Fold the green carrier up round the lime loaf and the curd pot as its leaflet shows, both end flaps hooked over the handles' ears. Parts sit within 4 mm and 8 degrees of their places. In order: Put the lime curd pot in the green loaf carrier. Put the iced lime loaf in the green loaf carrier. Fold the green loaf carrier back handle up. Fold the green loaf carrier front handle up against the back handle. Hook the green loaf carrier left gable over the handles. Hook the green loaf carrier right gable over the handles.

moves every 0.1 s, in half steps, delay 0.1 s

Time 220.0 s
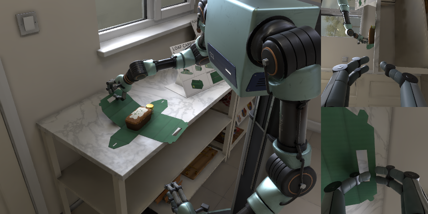C531 R439662555435568535441426533008t500483631i512509631m488509632e550609558 L509687417456500590500600500024t500521646i512480647m488480647e586628379

R533464481519502533500
R537466481519500533500
R538468479519500533500
R540472479519502535500
R542474478517502533500
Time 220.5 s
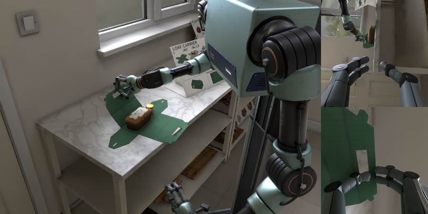C531 R448652550419539545466408519008t500483631i512509631m488509632e566612553 L509687417456500590500600500024t500521646i512480647m488480647e586628379

R542478478519500533500
R542482478519500533500
R544484476519500533500
R544488476519502535500
R538494479519502533500
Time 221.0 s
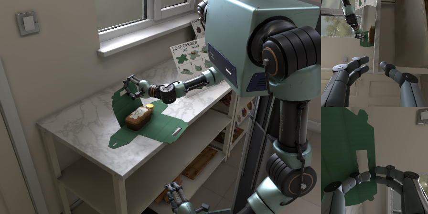C531 R458647545413509548492400504008t500483631i512509631m488509632e581616537 L509687417456500590500600500024t500521646i512480647m488480647e586628379

R531498483517500531500
R517506491516500529500
R502514498514500525500
R488520505509500517500
R481524510505500508500
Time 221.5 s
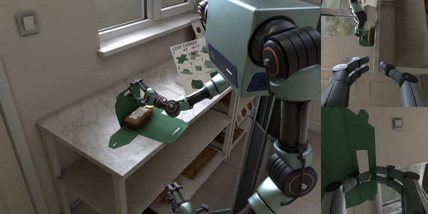C531 R464647541416475547522403488008t500484631i512510632m488510633e581620526 L510687417456500590500600500024t500521646i512480647m488480647e586628379

R475522514497500494500
R473514516491500483500
R471506516486500475500
R473502516483500469500
R473500516481500467500
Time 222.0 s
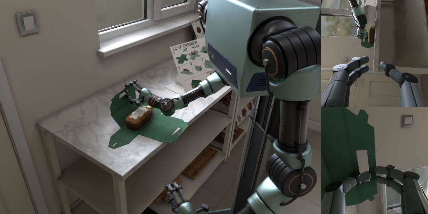C531 R457651545413488548511401494008t500484631i512509632m488509632e577621529 L509687417456500590500600500024t500521646i512480647m488480647e586628379

R471500516481500465500
R471500516483500467500
R473500514484500471500
R485500507489500483500
hold
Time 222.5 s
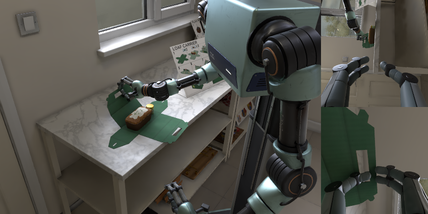C531 R450652549415521548482402510008t500484631i512509632m488509632e573617542 L509687417456500590500600500024t500521646i512480647m488480647e586628379

R500496500
R500496498500500500500
hold
R500498500
hold
hold
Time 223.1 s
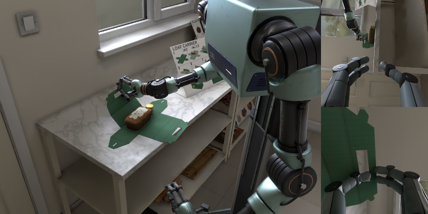C531 R450652549415523547480403511008t500484631i512509632m488509632e572616543 L509687417456500590500600500024t500521646i512480647m488480647e586628379

R502498500t500510494i500492496m500491495
Rt500498507i500504508m500504507
Rt500473517i500533518m500533517
Rt500452517i500555516m500551517
Rt500450507i500552507m500552506
Rt500466498i500536497m500533498
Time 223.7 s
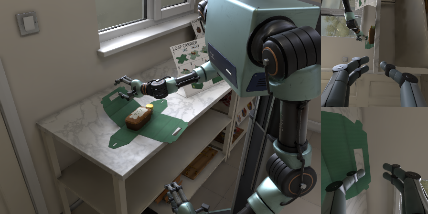C531 R450652549415522547481403511040t500470644i512527646m488527646e572616543 L509687417456500590500600500024t500521646i512480647m488480647e586628379

Rm500518496
Rm500510497
Rt500497500
Rt500497499
R487494483496496494500t500511500i500492500m500492500
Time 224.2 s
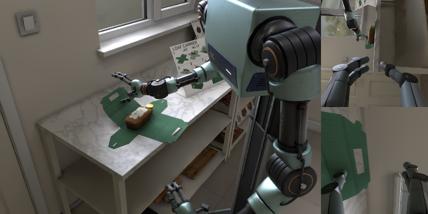C531 R450652549415522547481403511126t500426646i512573647m488572647e572616543 L509687417456500590500600500024t500521646i512480647m488480647e586628379

R460488451485490483500i500488500m500488500
R440482429478484478500t500511499m500488500
R435480421476482476500t500508499i500490499m500489499
R435480421476482474500t500506500i500490500m500489500
R437480421478482474500t500506500i500489500m500488500
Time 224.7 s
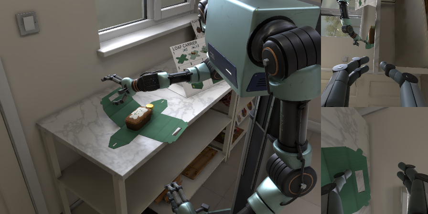C531 R438650536415540535466409522104t500439646i512560647m488559647e563620540 L509687417456500590500600500024t500521646i512480647m488480647e586628379

R437480423478480474500t500506500i500489500m500487500
R437482423476480474500t500507500i500489500m500488500
R435482423476482474500t500507500i500489500m500488500
R435480423476482474500t500508500i500489500m500488500
R437480423476482476500t500509500i500488500m500488500
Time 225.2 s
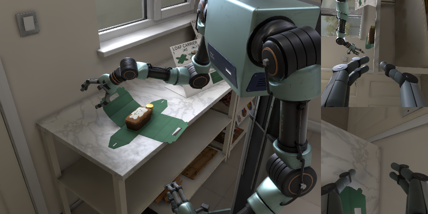C531 R422646516423563512443424531079t500448646i512545647m488542647e539625529 L509687417456500590500600500024t500521646i512480647m488480647e586628379

R437480423476482476500t500509500i500488500m500489500
R437482425476482476500t500509500i500489500m500495500
R436482427476482474500t500511500i500494500m500496500
R451484442482486479500t500512500i500496500
R480488472t500502499i500497499
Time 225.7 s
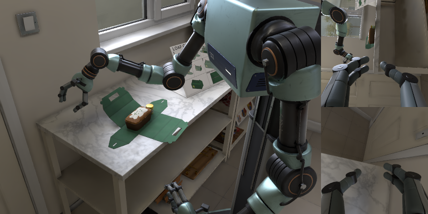C531 R404642494440579485422448534050t500461646i512528647m488528647e511619516 L509687417456500590500600500024t500521646i512480647m488480647e586628379

R499496494498498500500t500508498i500492498m500492498
Rt500502500i500499500m500499500
Rt500510499i500495499m500495499
Rt500501501i500504501m500503501
Rt500501501
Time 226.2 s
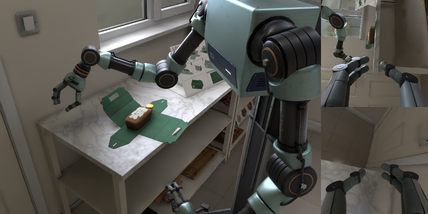C531 R400640488446581477417455533034t500472645i512523646m488523646e506617513 L509687417456500590500600500024t500521646i512480647m488480647e586628379

R500500502
hold
hold
hold
B499499496
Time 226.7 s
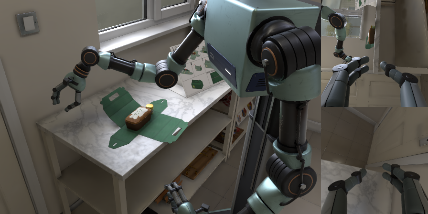C531 R400641489446581477417455533035t500473646i512526647m488526647e506617514 L509687417456500590500600500024t500521646i512480647m488480647e586628379

B496494486
B492488471
B488482456
R505498510498500500500 B485478444
B482474436
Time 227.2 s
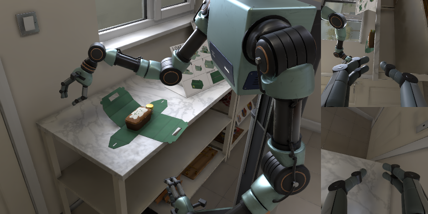C531 R405641507445581482420455540035t500473646i512526647m488526647e514617524 L509687426463500593500600500024t500521646i512480647m488480647e583628384

B480472430
B480472429
B480473429
B482476437
B485479446
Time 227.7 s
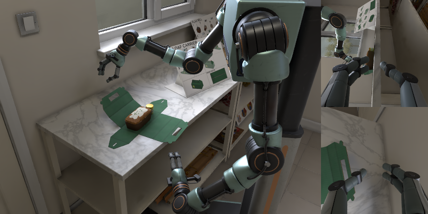C531 R435641566442581496433455559036t500473646i512526647m488526647e544617554 L514687461488500599500600500024t500521646i512480647m488480647e575628400

B488483457
B492489471
B497495487
hold
hold
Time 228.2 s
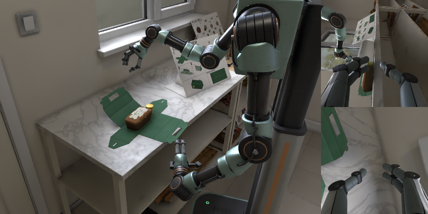C531 R457641593442581504442455568036t500473646i512526647m488526647e563617566 L521687479502500600500600500024t500521646i512480647m488480647e572628410

hold
hold
hold
hold
hold
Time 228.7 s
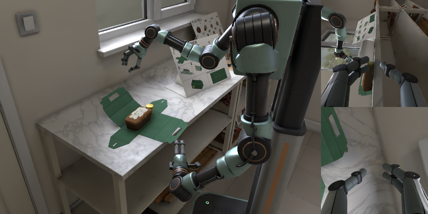C531 R456641592442581504442455568036t500473646i512526647m488526647e562617566 L521687478502500600500600500024t500521646i512480647m488480647e572628410

hold
hold
R491506471488488497500 L494498501500502500500
R483516443474476496500 L486496503500506500500
R478520434469472495500 L480498504500508500500
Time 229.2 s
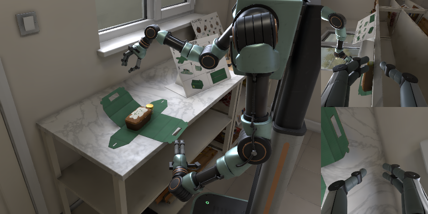C531 R456642590443582499439458567036t500473646i512526647m488526647e561616566 L520687478503500600500600500024t500521646i512480647m488480647e571628410

R476522432469470495500 L480498504500506500500
R474520430467470495500 L480496504500506502500
R478520434469472495500 L482498504500508502500
R481516439472474496500 L484498503500506500500
R483514447476478498500 L488496503500504500500
